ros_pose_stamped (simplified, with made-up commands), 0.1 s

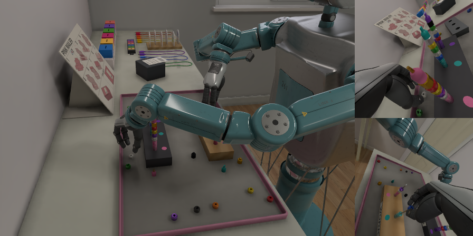R 434 -3 136, 1 0 -100, 64 76 1, 9, tips 15 36 124, 24 59 125, 6 61 125. L 704 69 55, 0 0 -100, -64 77 0, 27, tips 15 -26 124, 24 -68 125, 6 -68 125. Base. Camera 686 693 547, -17 -83 -54, -98 18 3
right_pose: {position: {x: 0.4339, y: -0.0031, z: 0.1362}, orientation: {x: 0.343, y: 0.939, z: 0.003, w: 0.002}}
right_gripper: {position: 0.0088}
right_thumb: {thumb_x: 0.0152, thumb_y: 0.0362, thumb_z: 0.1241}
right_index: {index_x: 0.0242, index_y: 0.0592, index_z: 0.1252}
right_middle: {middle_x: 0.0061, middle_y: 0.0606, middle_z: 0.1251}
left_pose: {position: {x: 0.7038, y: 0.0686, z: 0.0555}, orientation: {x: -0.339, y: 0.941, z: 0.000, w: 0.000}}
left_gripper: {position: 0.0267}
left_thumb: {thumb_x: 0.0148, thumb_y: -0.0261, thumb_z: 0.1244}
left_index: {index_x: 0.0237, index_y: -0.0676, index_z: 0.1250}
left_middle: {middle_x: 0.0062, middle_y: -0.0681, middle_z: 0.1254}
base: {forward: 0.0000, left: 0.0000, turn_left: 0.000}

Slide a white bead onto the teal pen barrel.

right_pose: {position: {x: 0.4339, y: -0.0031, z: 0.1332}, orientation: {x: 0.343, y: 0.939, z: 0.003, w: 0.002}}
right_gripper: {position: 0.0000}
right_thumb: {thumb_x: 0.0160, thumb_y: 0.0437, thumb_z: 0.1217}
right_index: {index_x: 0.0235, index_y: 0.0561, index_z: 0.1243}
right_middle: {middle_x: 0.0059, middle_y: 0.0567, middle_z: 0.1235}
left_pose: {position: {x: 0.7038, y: 0.0696, z: 0.0495}, orientation: {x: -0.339, y: 0.941, z: 0.000, w: 0.000}}
left_thumb: {thumb_x: 0.0149, thumb_y: -0.0259, thumb_z: 0.1244}
left_index: {index_x: 0.0237, index_y: -0.0682, index_z: 0.1249}
left_middle: {middle_x: 0.0062, middle_y: -0.0684, middle_z: 0.1254}
